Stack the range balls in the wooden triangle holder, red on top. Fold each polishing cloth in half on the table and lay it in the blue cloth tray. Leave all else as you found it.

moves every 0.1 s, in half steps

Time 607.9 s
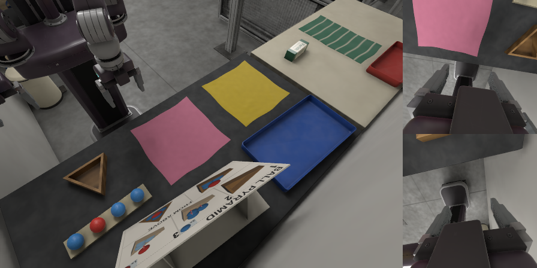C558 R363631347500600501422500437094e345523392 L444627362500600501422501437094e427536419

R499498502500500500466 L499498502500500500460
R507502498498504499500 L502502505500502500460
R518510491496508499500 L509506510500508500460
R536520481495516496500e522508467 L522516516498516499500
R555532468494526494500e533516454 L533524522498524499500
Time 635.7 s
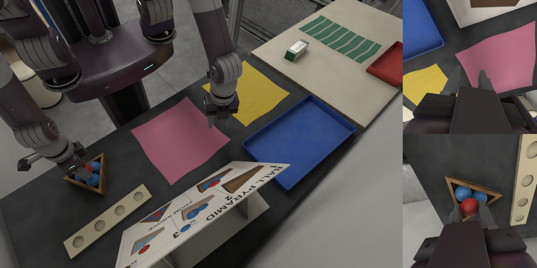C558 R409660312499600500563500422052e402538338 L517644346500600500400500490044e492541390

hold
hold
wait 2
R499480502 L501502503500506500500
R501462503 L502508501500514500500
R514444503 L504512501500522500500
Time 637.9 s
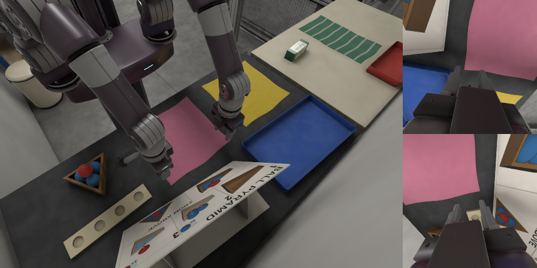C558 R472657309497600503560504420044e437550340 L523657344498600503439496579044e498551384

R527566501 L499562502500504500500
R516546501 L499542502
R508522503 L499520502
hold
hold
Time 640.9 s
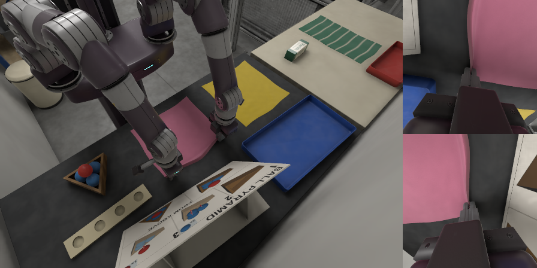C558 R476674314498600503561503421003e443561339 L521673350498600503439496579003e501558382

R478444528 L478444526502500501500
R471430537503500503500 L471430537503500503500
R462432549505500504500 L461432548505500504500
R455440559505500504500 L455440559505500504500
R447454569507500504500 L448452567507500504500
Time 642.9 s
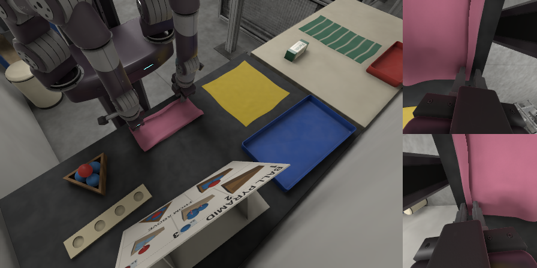C558 R437672364482596523559529424031e436549356 L482671400483596523441472576039e490547392

R506508494 L504506495
R507508492 L504506493
R510498491499500497500 L507496492498500499500
R513486486495500496500 L511482485494500498500
R522472472492500493500 L522470472491500495500
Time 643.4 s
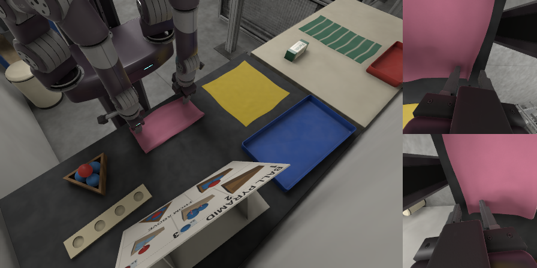C558 R438671363484596521559527424044e435547357 L483670399484596521441474576044e489545393

R534464457489500490500 L534464455489500490500
R546478439485500489500 L544478439487498487500
R554498428485500489500 L554498428485498489500
R555506426487500489500 L557508424485500489500
R551506431486500491500 L553508429487500489500
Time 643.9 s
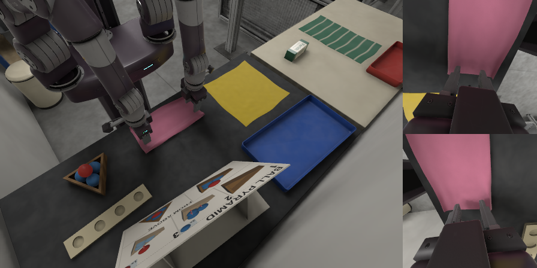C558 R451667346494599510561511422044e434545353 L496666382494599508439489578044e490543394

R538504451488498492500 L538504450490500492500
R522502472491498495500 L523500470493500496500
R508500488 L509498486
L501500498499500497500
R500500500
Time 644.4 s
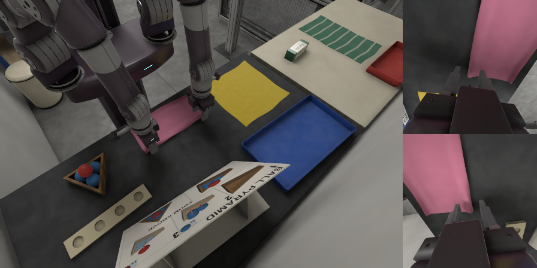C558 R457668338497600504562505422044e435546351 L503667374497600503438496579044e492544392

hold
R497502501 L497500501
R492514506499502497500 L495514509
R489526509 L491528514
R489530507 L492530512498502499500
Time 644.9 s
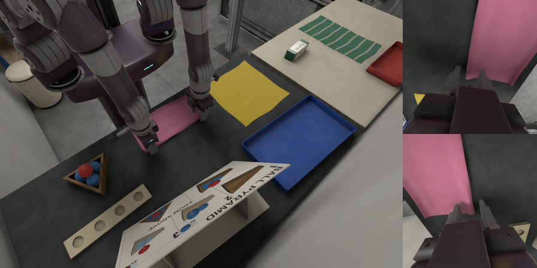C558 R456671339498600503561504421044e436548350 L502670375498600503438496579044e492547391

R494524504500502500500 L496522507
R497514503 L496514505
R497506503 L497506503
R496506507 L494504506
R492504512498500499489 L492504510500500500489
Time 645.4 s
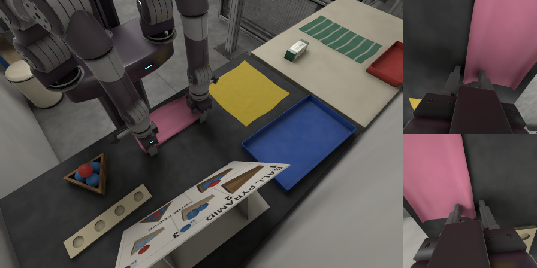C558 R455674339498600503561504421043e437550350 L501673376498600502439497579043e493549390

R489504515 L489504513
R489504515501500498482 L486502516499500502480
R490502511 L492502512
R494502506500500500490 L493504508500500500490
R492502510500500500500 L492502510
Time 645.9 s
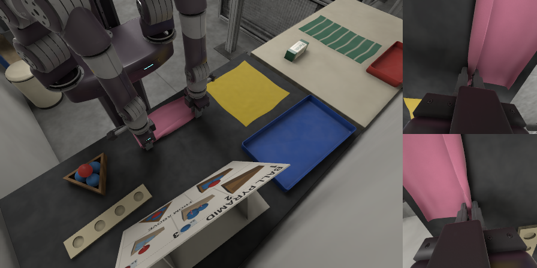C558 R452674342498600503561503421013e437550351 L499673379498600503439497579013e492548391

R495504509501500498494 L493502508500500500493
R495502509500500500494 L493502508500500500494
R493502508500500500495 L495502509
R494502506500500500495 L495502509
R496502507500500500495
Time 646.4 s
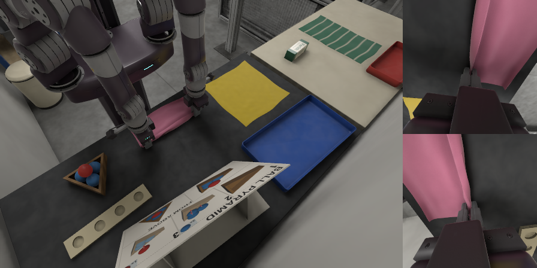C558 R452674343499600502561503421010e437549352 L498673379498600502439497579005e492548391

hold
hold
R497502503
hold
hold
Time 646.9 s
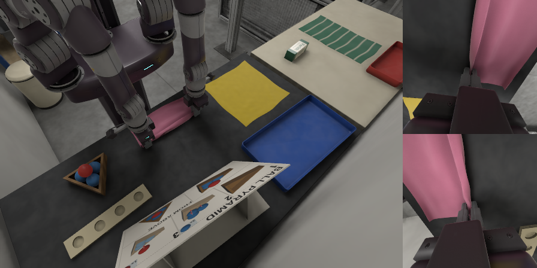C558 R452674343499600502561502421010e437549352 L498673380498600502439497579005e492548391

R499488502 L499488504
R503468499 L502468501
R506438494 L506442494498500499495
R510418491498500499500 L510420491
R513410487 L515412488498498499500
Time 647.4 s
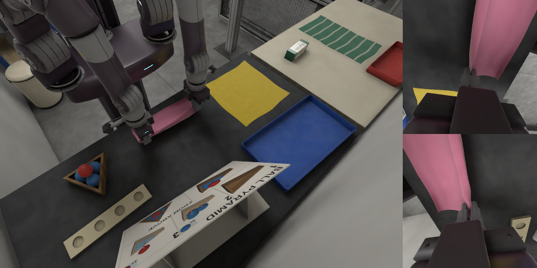C558 R453662342499600502561502421010e431540355 L499662379498600501439498579003e489539398

R519410481498500499500 L521412482499498497500
R533416471497500497500 L534418469497500497500
R546424458495500496500 L546426457497500497500
R560438447495500496500 L560440447495500496500
R572452438493500496500 L572454438493502496500
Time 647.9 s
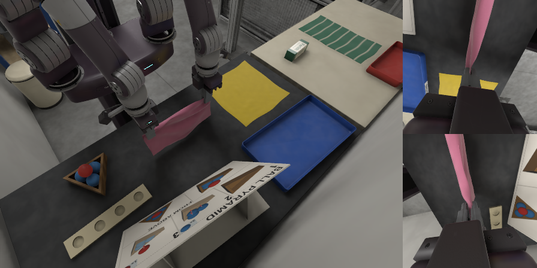C558 R462643335502600499561498421010e424532358 L508643371501600499438502579003e486530406

R576464433493500496500 L578464431494502494500
R576468431491502495500 L579470430492500493500
R575470435492502493500 L576472431492500493500
R569472439492502493500 L570472437492500493500
R551478454494500494500 L554478453494500494500
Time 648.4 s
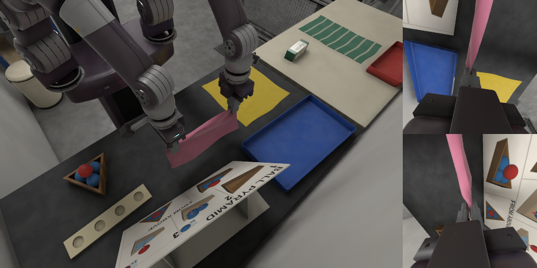C558 R484633315506600493560490420010e433537352 L531633351505600492439509579003e494535400

R533484471495500496500 L534484469495500496500
R515490486 L515492486
hold
L497498501
hold
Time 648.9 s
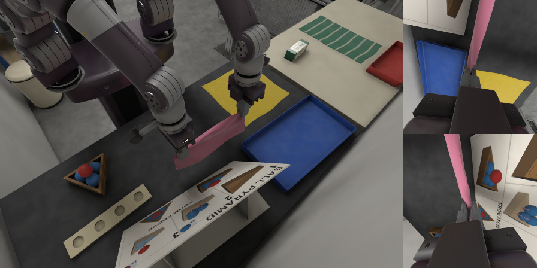C558 R489631311508599490560488421010e435539350 L536631347507599490440512579003e496536398

hold
hold
R497500501
hold
hold
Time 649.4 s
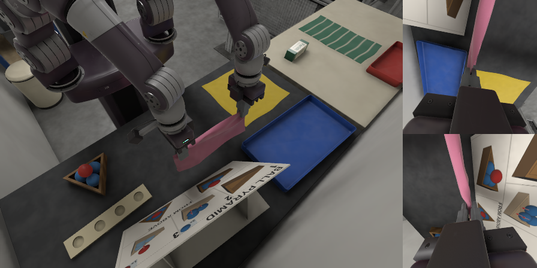C558 R489632311508599490560488421010e435539350 L536631347507599490440512579003e496536398

R497498501
hold
hold
hold
hold
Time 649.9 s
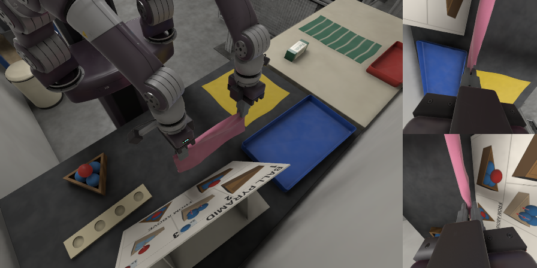C558 R489632311508599490560488421010e435539350 L536631347507599490440512579003e496536398

B500503500
B501511500
B501522500
B502534500
B503545500
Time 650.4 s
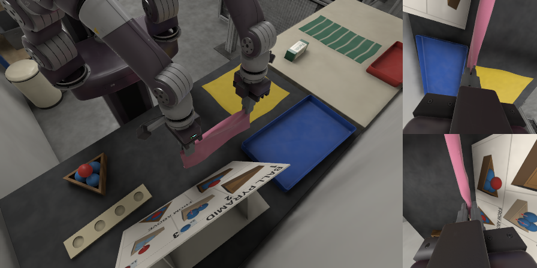C558 R495632315508599491560488421010e442539355 L542631351507599491440512579003e503537403

B503553500
B503559500
B504563500
B504565500
B503565500
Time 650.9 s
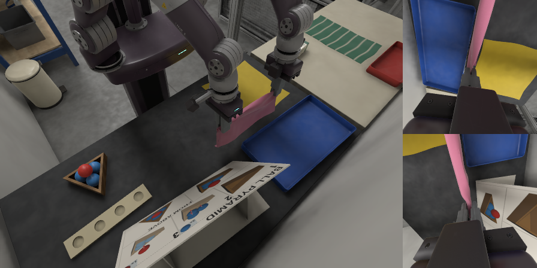C558 R522632334508599490560488421010e468539374 L569631370507599490440512579003e529536422

B503562500
B504557500
B503551500
B502543500
B502532500
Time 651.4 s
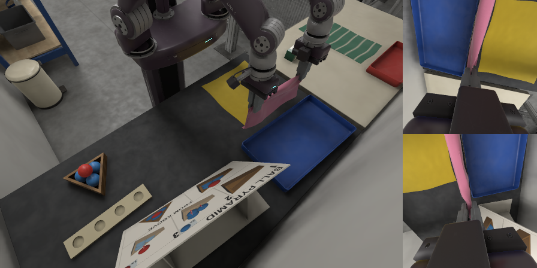C558 R547632352507599490560488421010e492539391 L594632388507599490440512579003e554536439

B502520500
B501509500
hold
hold
hold
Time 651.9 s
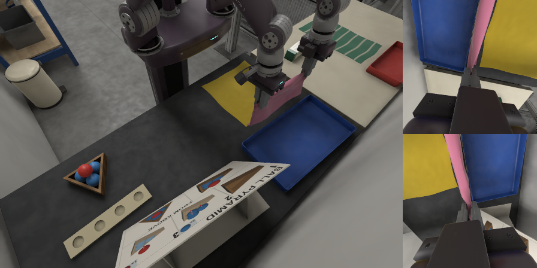C558 R551632354508599491560488421010e497539394 L597631390507599490440512579003e558536442

hold
hold
hold
hold
hold
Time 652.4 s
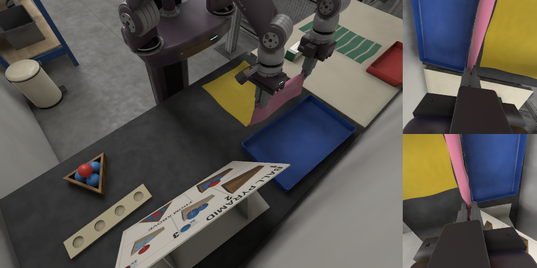C558 R551632355507599490560488421010e497539394 L598631390507599490440512579003e558536442

hold
hold
hold
hold
R507508492497500497500 L507508492497500497500
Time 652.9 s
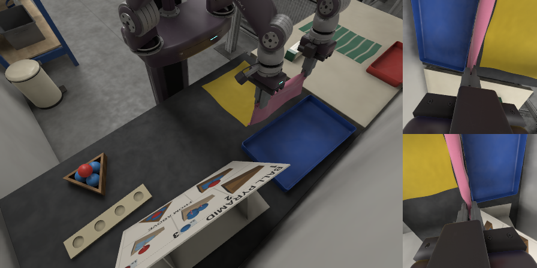C558 R551632354508599490560487421010e497539394 L598632390507599490440512579003e558536442

R517520480492500493500 L518520479492502493500
R529538465486502491500 L532534462487502489500
R538548456483502488500 L542544451484502486500
R542552451483500488500 L543548447484502486500
R538552451485500489500 L540550450485500489500
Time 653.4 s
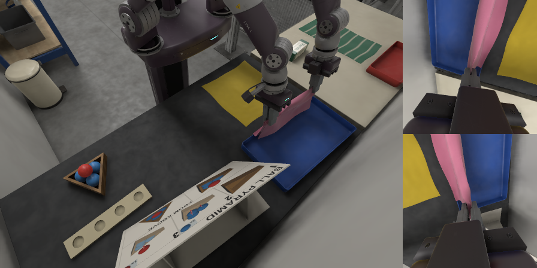C558 R560644344516596478558473423010e503547390 L608643379516596479443527578003e563545436

R535550453489500490500 L537550453487500489500
R532548454490500492500 L534548455488500492500
R532550454490500492500 L532548454490500492500
R532550454490500492500 L532548456492500493500
R531548453492500493500 L530548455492500493500
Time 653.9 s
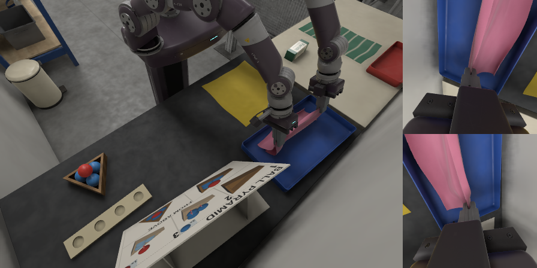C558 R570658331522593471556464425004e510563383 L617657366522593471445536575003e570560428

R530548455492500493500 L530548455490500492500
R529546459492500493500 L529546457492500493500
R525542462493500496500 L527542463493500496500
R520532471 L520532473
R513522481 L513522481
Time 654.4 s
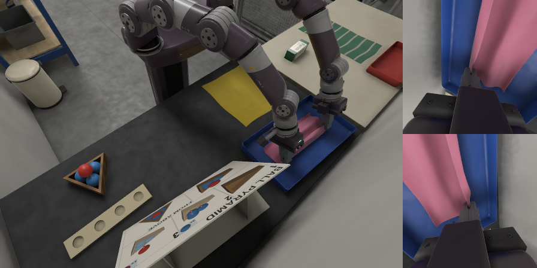C558 R577669321525591467554459427004e515580377 L624668356525591467446542573003e574577422

R503510491 L505508491
R499502497499500497526 L501502498499500497527
hold
L497498501500500500500
hold
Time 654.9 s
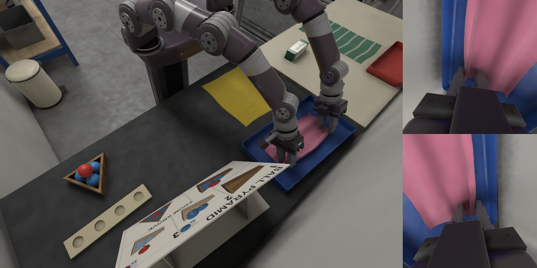C558 R578670320525591466554458427030e515583377 L625669355525591466446542573030e574580421

hold
hold
R493482508 L493482508
R487462514502500501500 L489462515502500501500
R481430525503500503500 L481434525
R471410537505500504500 L473414535503500503500
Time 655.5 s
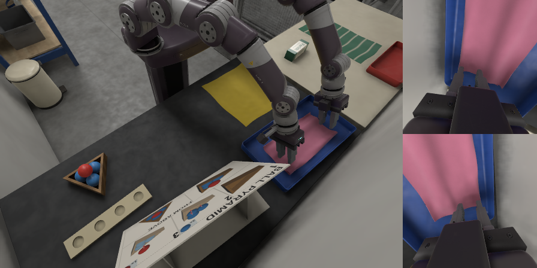C558 R576662323525591467554459427030e513574378 L623662358525591467446542573030e573571423

R461408552508500507500 L462410550508500507500
R452424566513500511514 L453424564515500511514
R445454583520500515500 L443454582522500516500
R438482595526500522500 L436480597527500520500
R434496602530500523500 L431492603530498523500
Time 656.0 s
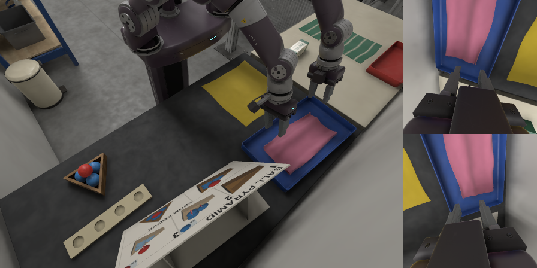C558 R564647339517596478557472423044e506553387 L612646374517596478443528577044e566550433

R434502600530500523500 L432500602530498523500
R440524591527498520500 L437522593527500520500
R448550578522498516500 L446548579522500516500
R465572554515500511500 L462572555515500511500
R478582533508500507500 L476580532508500507500
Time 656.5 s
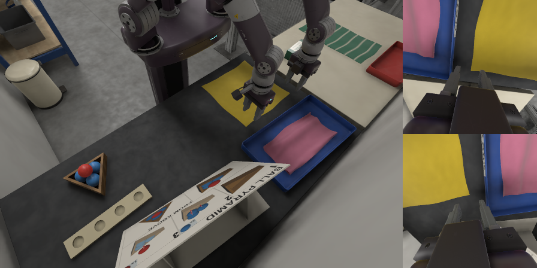C558 R549654363500600500560500420044e506551390 L596653398500600500440500580044e565548435

R487568519 L487568519
R492546512502500501500 L491546514502500501500
R493522508 L492522510
hold
R497498501
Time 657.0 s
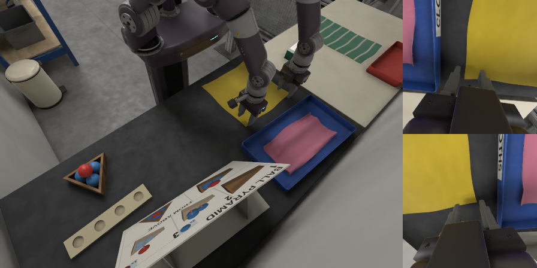C558 R547667366497600503560504420044e509557389 L594666402498600503440497580044e568554433

hold
hold
hold
R503506503 L503506505500498500500
R515524507500498500500 L512522515
R520534509 L515532518500498500500
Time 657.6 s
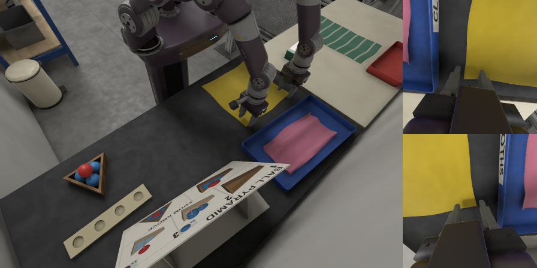C558 R549671367497600503561504421044e510560389 L595670404498600503439496579044e569556433

R515530507501498498500 L511532512500498500500
R504520506501498498500 L504522508500498500500
R499510504 L497510503500498500500
R497504503 L494504504
R493506508 L491504508
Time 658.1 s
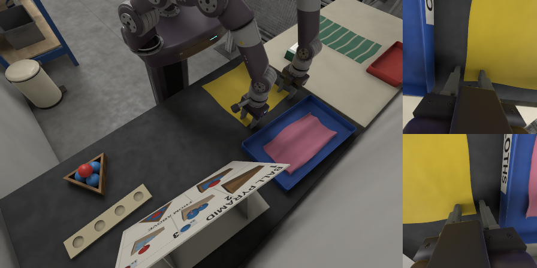C558 R550674368498600503562503421044e513564389 L597673405498600502438497578043e571559433

R489504513500500500489 L489504513502500501489
R487504514 L487504514
R489504513500500500487 L487504514499500502487
R488504511 L489502513
R491504508500500500490 L493502508500500500490
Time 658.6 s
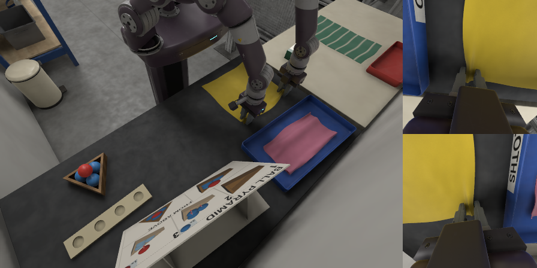C558 R549674370498600502562503421022e512562390 L595673407498600502438497579021e571558434

R490504509 L490504509
R494504506500500500494 L494504506500500500494
R491504508500500500494 L491502508500500500494
hold
R494504504
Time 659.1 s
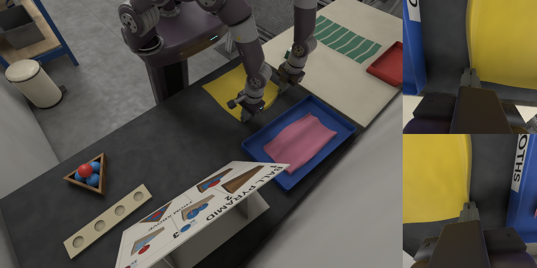C558 R547674372498600502562503421003e512561391 L593673409498600502438497579003e570557434

hold
hold
R490488509502500501500 L490488509501500503500
R483472518504500501500 L483470518
R478446526 L479444525501500503500
R471432537504500501500 L471430535
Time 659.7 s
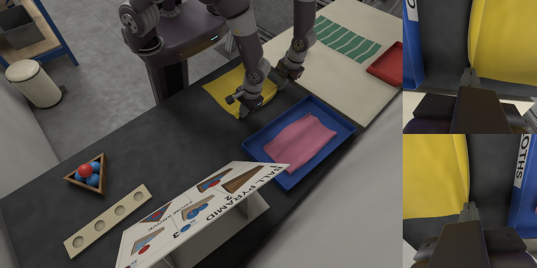C558 R546670374498600503562504422003e509555393 L591669411497600503438496579003e568551437

R461432548505500504500 L461430548503500503500
R453440558505500504500 L453440558505500504500
R445452568507500504500 L448454567507500504500
R441466575506500506500 L441466575509500505500
R438484578508500507500 L437482580508500507500
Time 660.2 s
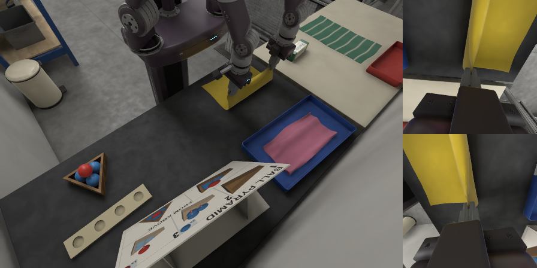C558 R534655389495600507562509422003e499540403 L580654426494600506438492578003e558536449

R437498580508500507500 L437498580508500507500
R440518579510500508500 L438518578510500508500
R441536575510500508500 L441534575510500508500
R445548570510500508500 L445546570510500508500
R451550564510500508500 L452548562509500505500
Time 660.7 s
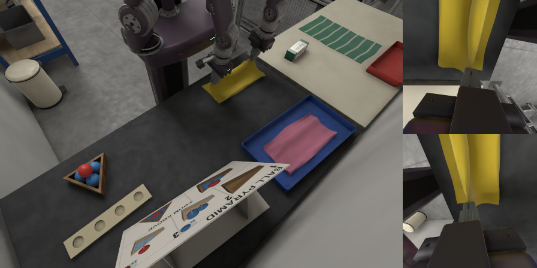C558 R517660411488598515561519423003e497540410 L562660448487598515439481577003e557536452

R459550552511502506500 L460548550509500505500
R468548538509500505500 L468548538508500507500
R478542526507500504500 L478540526508500507500
R483532518507500504500 L485530518
R490516509 L490516509502500501500
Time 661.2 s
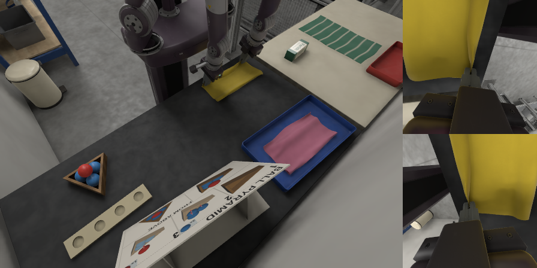C558 R510672421484596521559527424003e503549412 L556671457482596521440472575003e563547447

R496504505502500501540 L495504503502500501540
R497502501500500500540 L498498499500500500540
R503506497499500497526 L498498499500500500537
L504506493
R504508493 L506504494
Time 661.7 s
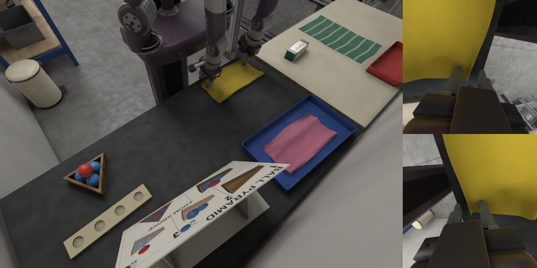C558 R508672422483596522559527424042e503549412 L554671459482596522440472575042e563547447

R508492490499500497500 L508488490497502497500
R515476480496500494500 L515472480493500496500
R532470456488500492500 L532468456488500492500
R552476429483500488500 L552476427484500486500
R563490414482500485500 L564490410482500485500
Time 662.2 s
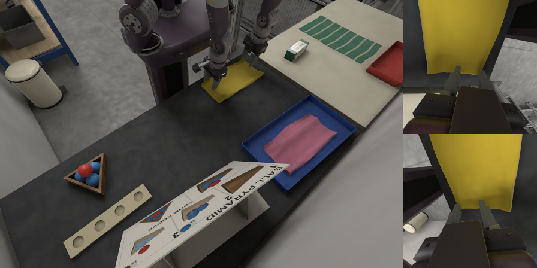C558 R515667413489598514561518423044e501544410 L562666449489598514439482577044e560541449

R567502409482500485500 L565502408483500488500
R554506427485500489500 L552506429487500489500
R535504453490500492500 L534504455490500492500
R514500477493500496500 L516502478
hold
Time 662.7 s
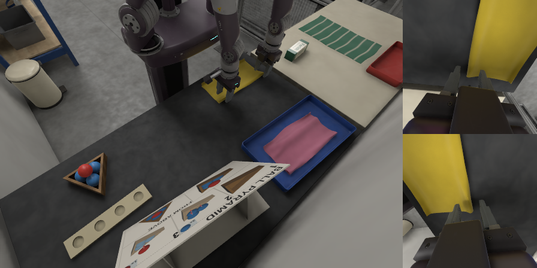C558 R527668397497600504562505422044e503546404 L574667433496600504438495578044e562543445

hold
R500500500 L497498501
R500502500 L497500501
R494514504 L495514509499500497500
R488528511498502499500 L491528514499502497500
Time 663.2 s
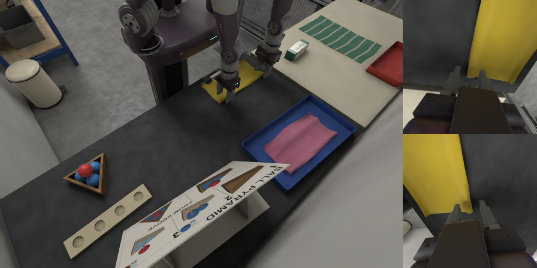C558 R528668396498600503562504421044e504547404 L574667433497600503438496578044e562544445

R489530509 L491528514
R492524504 L495522509
R495516503 L497514503501500498500
R497508503 L497508501
R494506506 L494504504
